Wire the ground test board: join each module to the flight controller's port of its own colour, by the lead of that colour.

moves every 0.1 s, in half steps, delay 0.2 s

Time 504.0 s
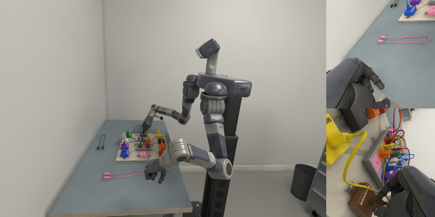C516 R465660610448585490512496401000t514536624i516558625m507545563r490543556l478542550e550622605 L499633416506599512588500452010t514470624i515436625m506456574r490460566l479461560e573623428

R501510504t505520492i504477490
R501512504t505521492
R501514504
R501514504
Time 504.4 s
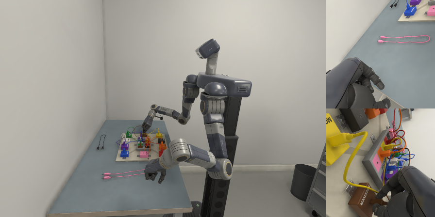C516 R465660610448585490512496401000t514537624i517558625m507545563r490543556l478542550e550622605 L499633416506599512588500452010t514470624i515436625m506456574r490460566l479461560e573623427

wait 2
R502504502
R502496498
R502496498
R504496501
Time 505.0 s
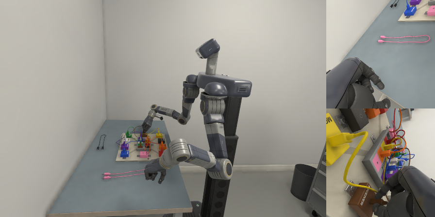C516 R465660609448585491512496401000t515537624i518558625m507545563r490543556l478542550e550622605 L499633416506599512588500452010t514470624i515436625m506456574r490460566l479461560e573623428

R504496501t505515495i501483493r500501500
Rt504512496i500485494
Rt505515495i501483493
Rt504518494i502481493
